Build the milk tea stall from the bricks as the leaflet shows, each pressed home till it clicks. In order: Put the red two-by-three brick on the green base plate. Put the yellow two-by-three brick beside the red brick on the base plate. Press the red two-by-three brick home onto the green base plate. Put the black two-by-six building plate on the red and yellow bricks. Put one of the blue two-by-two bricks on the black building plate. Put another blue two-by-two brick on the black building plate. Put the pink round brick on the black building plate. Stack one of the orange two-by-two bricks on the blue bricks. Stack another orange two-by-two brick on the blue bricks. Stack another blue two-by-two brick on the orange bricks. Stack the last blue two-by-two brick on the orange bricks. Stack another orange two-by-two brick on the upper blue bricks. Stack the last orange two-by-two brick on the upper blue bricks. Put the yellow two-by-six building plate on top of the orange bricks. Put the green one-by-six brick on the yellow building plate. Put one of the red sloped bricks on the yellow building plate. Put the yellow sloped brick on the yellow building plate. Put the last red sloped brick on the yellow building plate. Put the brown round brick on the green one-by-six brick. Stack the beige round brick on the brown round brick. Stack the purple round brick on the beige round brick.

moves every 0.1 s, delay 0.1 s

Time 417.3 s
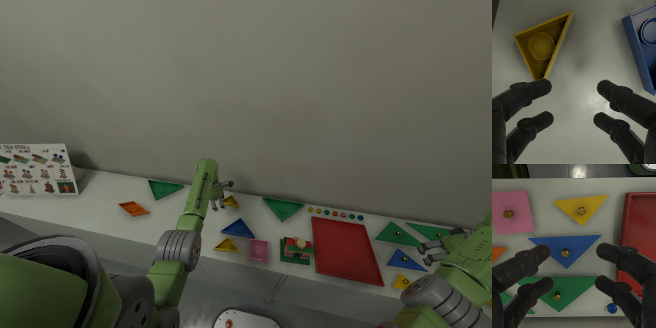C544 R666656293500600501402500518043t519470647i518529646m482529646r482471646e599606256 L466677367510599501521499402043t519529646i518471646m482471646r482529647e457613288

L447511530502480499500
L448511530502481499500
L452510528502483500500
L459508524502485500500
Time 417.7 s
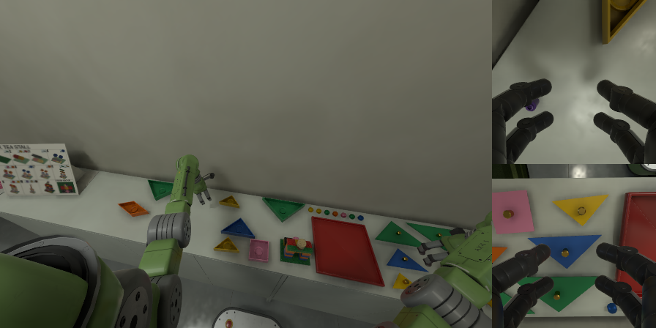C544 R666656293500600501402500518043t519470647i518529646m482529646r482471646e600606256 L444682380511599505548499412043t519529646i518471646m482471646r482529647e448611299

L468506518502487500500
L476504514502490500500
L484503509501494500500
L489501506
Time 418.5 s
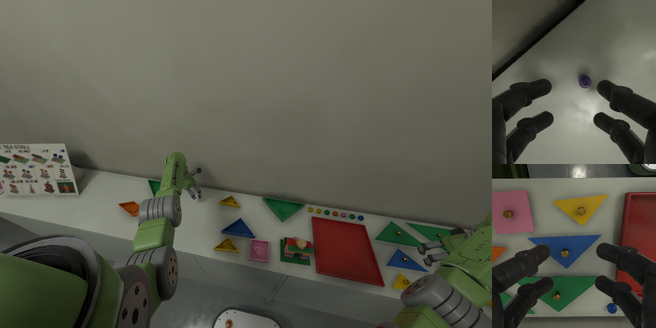C544 R666656293500600501402500518043t519470647i518529646m482529646r482471646e600606255 L430686389511599508563500422043t519529646i518471646m482471646r482529647e440606310

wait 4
L500499499
hold
hold
L503506493t500498500i500502500m500502500r500497500
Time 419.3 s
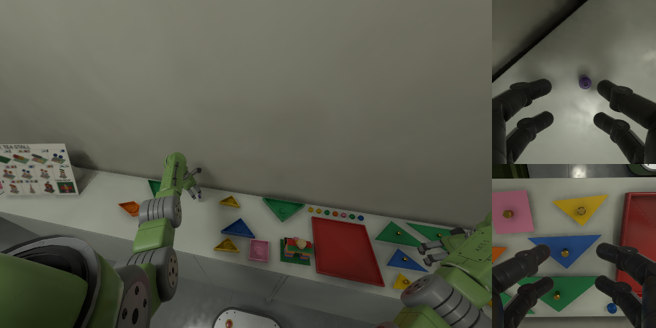C544 R666656293500600501402500518043t519470647i518529646m482529646r482471646e600606256 L430686389511599509563500422043t519529646i518471646m482471646r482529647e440606310

L505512488500499500500t500496500i500504500m500505500r500495500
L504509489t500496500
L502503495t500496500i500504500m500504500r500495500
L500506499t500496500i500504500m500504500r500496500
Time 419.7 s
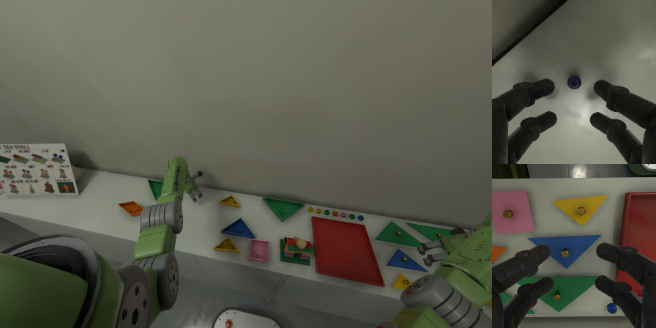C544 R666655293500600501402500518043t519470647i518529646m482529646r482471646e600606256 L431689386511599509563500423036t519525646i518474646m482475646r482525647e441609307

L500512499t500496500i500504500
L499512499t500498500m500503500r500497500
L499509499t500492498i500512497m500512497r500488497
L499506499t500499500i500501500m500501500r500499500
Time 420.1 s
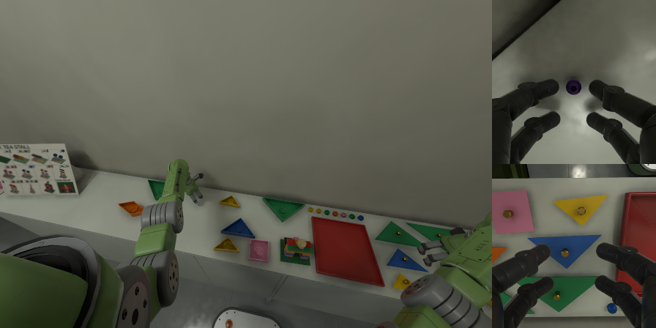C544 R666656293500600501402500518043t519470647i518529646m482529646r482471646e600606256 L432693386511599509563500423028t519521646i518478646m482479646r482521646e441610307

L500503499t500501501r500502501
Li500496502
Lm500497501r500503501
Lr500501500
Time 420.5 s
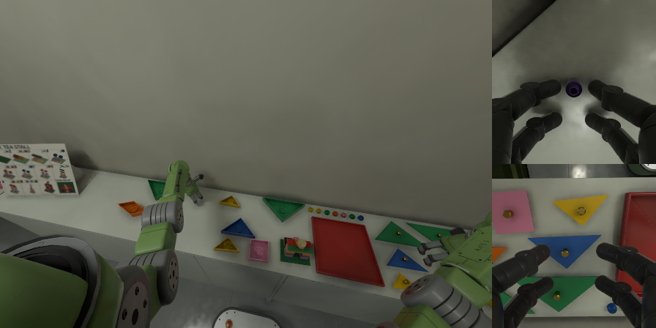C544 R666656293500600501402500518043t519470647i518529646m482529646r482471646e600606256 L432695386511599509563500423026t519521647i518479647m482480646r482520647e441610308

L499500499
hold
Lt500496500i500503500m500503500r500496500
L499499498t500494500i500505500m500505500r500495500
Li500505500r500495500
Lt500494500i500506500m500505500r500494500
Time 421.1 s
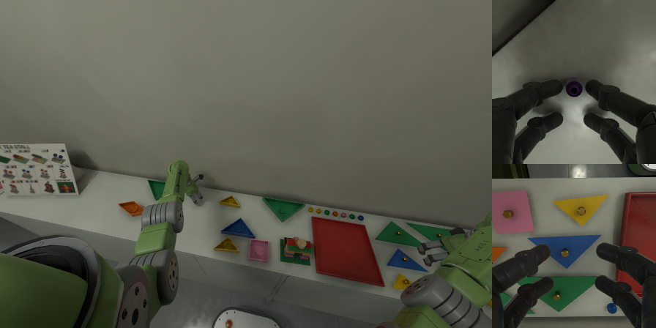C544 R666656293500600501402500518043t519470647i518529646m482529646r482471646e600606256 L431695386511599509563500423019t519517647i518482647m482482647r482517647e441610308

Lt500494500i500506500m500505500r500494500
Lt500494500i500506500m500505500r500494500
Lt500500499i500501499m500505500r500494500
Lm500505500r500494500
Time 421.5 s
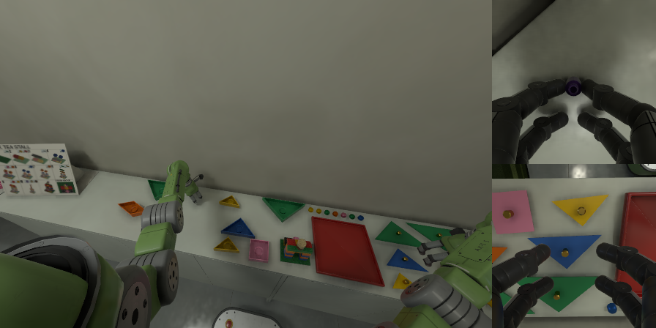C544 R666656293500600501402500518043t519470647i518529646m482529646r482471646e600606256 L431695386511599509563500423012t519513648i518485648m482488647r482511647e441610308

Lm500505500r500494500
Lm500505500
Lt500498499i500502499m500502499r500498499
L499497498t500488495i500517493m500515492r500484491
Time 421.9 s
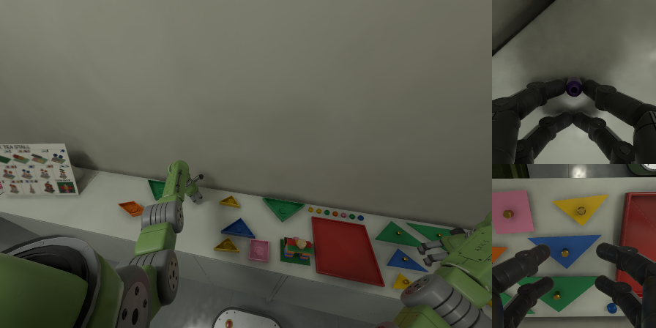C544 R666656293500600501402500518043t519470647i518529646m482529646r482471646e600606256 L431695386511599509563500423014t519515647i518485647m482492647r482506647e441610308

L499494498t500479490i500530484m500528482r500471481
L499488499t500473485i500538476m500536474r500464473
L500483499i500537477m500535475r500465474
Re501499501 L500478499m500534476e501498498
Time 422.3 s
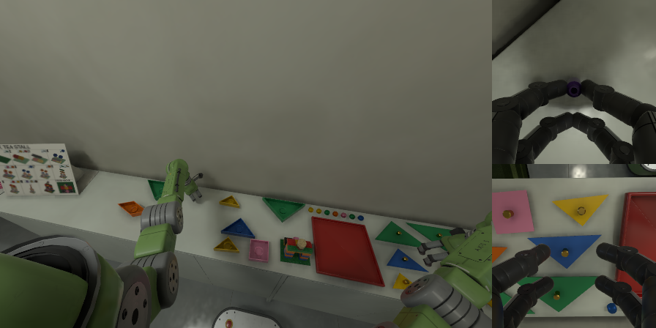C544 R666656293500600501402500518043t519470647i518529646m482529646r482471646e600606256 L431691385511599509563500423009t519512646i518487646m482494645r482504645e441610307

L500476499r500466475
L499480499
L499486499
L499493499
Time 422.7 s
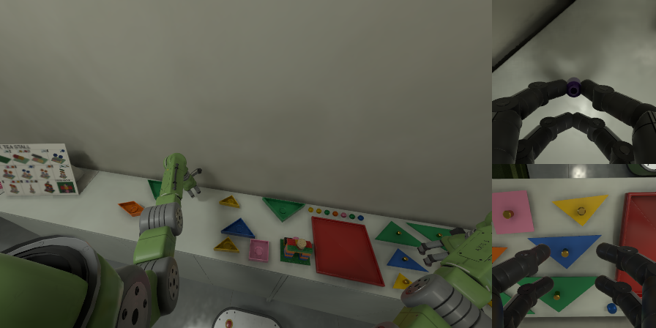C544 R666655293500600501402500518043t519470647i518529646m482529646r482471646e600606256 L431683386511599509563500423009t519512646i518487646m482494645r482504645e441609305

L500497499
hold
hold
L508499493500502500500
L518498486500503500500
